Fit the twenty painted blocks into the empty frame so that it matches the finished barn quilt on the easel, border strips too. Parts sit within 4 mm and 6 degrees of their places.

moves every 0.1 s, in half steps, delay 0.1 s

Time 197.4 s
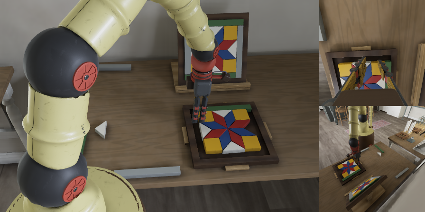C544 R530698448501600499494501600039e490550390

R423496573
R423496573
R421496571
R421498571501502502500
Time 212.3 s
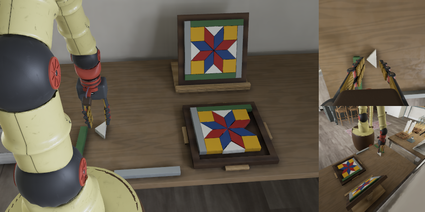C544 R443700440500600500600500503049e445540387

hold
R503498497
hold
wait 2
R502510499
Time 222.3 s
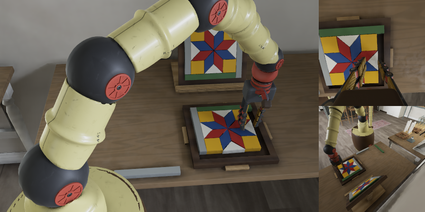C544 R577701438501600501600499506040e515564387

R416484485
R399490484498502501500
R390494481
R388496482
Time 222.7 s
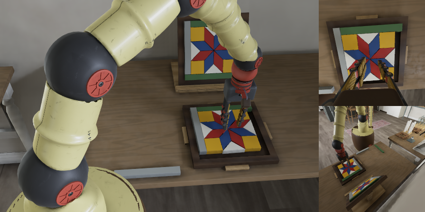C544 R559699436501600500600499505040e505555385

R388496482
R387498481501502502500
R388498480
R390496481498502501500
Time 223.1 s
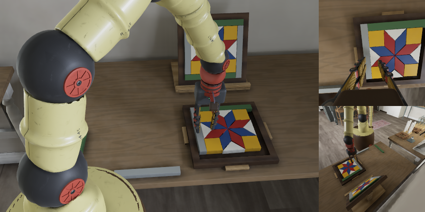C544 R535699432501600501600499504040e493547383

R390496481
R388498482
R387498481
R388498482500502503500
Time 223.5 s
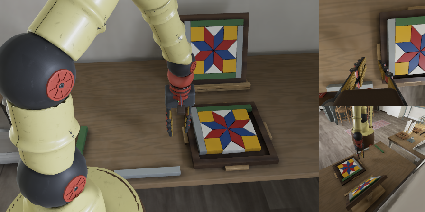C544 R514699429501600500600499504040e480542380

R390498481
R390498481
R388496482
R387498481501502502500
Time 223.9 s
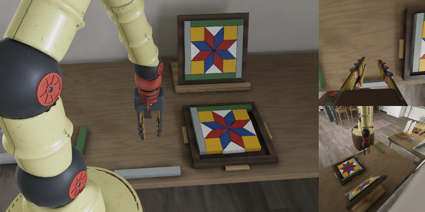C544 R487699424501600500600499503040e468538378

R388498482
R388498482
R389498484
R388500482498502504500
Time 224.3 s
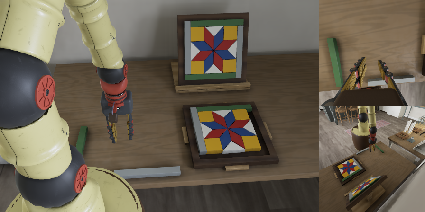C544 R463699421502600501600498502040e456535376

R388502482
R392502484
R401502485
R417502487
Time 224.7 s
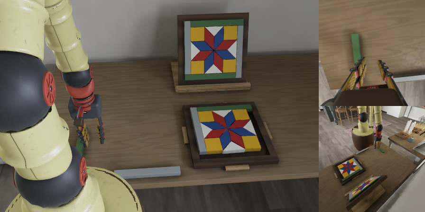C544 R440700417502600500600498501040e444534374

R438502491501502504500
R465500495
R485498497500500503500
hold
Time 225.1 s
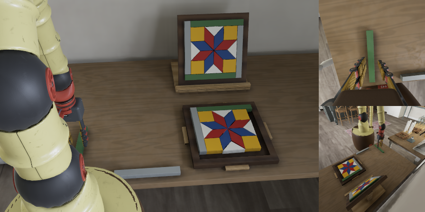C544 R428700415501600500600499500040e437535374

R500498500
hold
hold
hold
hold
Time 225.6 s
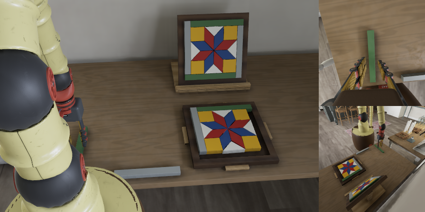C544 R428701415500600500600500500040e437535374

hold
R504498499
R506498501
hold
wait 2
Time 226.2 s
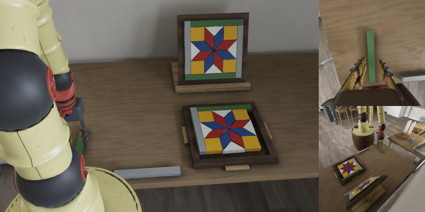C544 R428701415500600500600500500040e437535375

R500510500
R498524501
R500534500
R500532500
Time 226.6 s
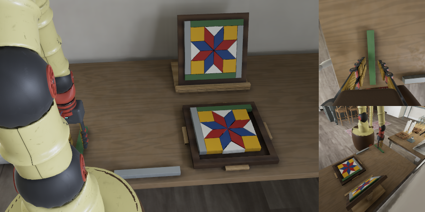C544 R428704416500600500600500500040e437537377

R502520499
R502506499
hold
R502498496
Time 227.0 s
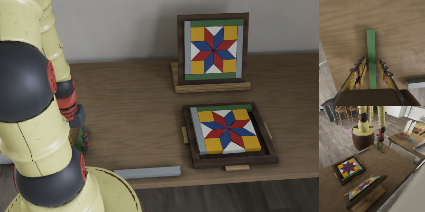C544 R428709416500600500600500500040e436540382

R502498499500500500478
hold
hold
hold
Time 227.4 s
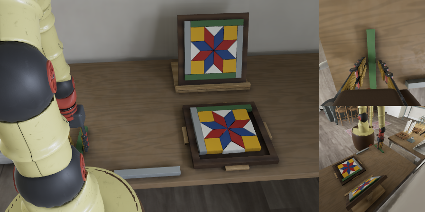C544 R428709416500600500600500500040e436541382

hold
hold
hold
hold
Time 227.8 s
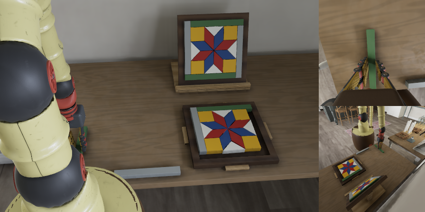C544 R428709416500600500600500500024e436541382

hold
R502498499500500500492
R502496499
R502482499
R503466497
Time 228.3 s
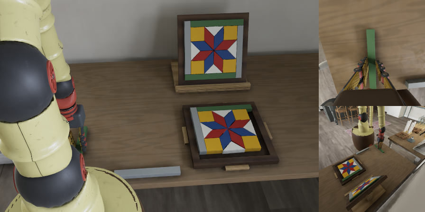C544 R428709416501600500600499500024e436541382

R507452497
R515448496500502500500
R533456496500512500500
R557470495500522500500
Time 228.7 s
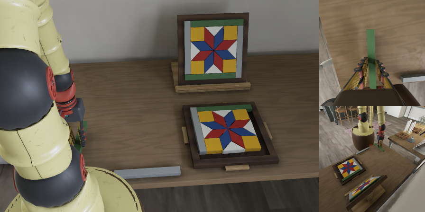C544 R429700416500600500600500500024e438535374

R583484495500528500500
R600492494500532500500
R609496492499534498500
R611498490500536497500
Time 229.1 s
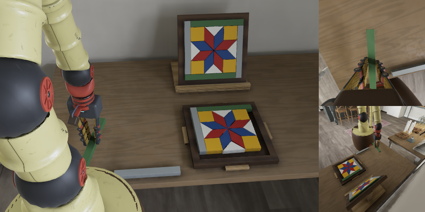C544 R445696415499600500598501481024e446532370

R611498490499536496500
R611498490499534496500
R612498492499534496500
R612498492499536496500
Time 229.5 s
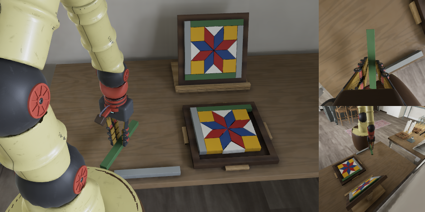C544 R468696414499600500590501456024e457532369

R612498492500536497500
R611498490500534497500
R612496492499534496500
R612496492497534497500
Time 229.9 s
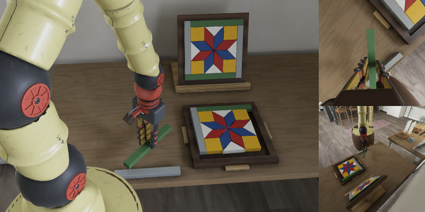C544 R492696412499600501575502434024e468534369

R609498492497536497500
R609498492500536497500
R609498492500534497500
R609498492500534497500
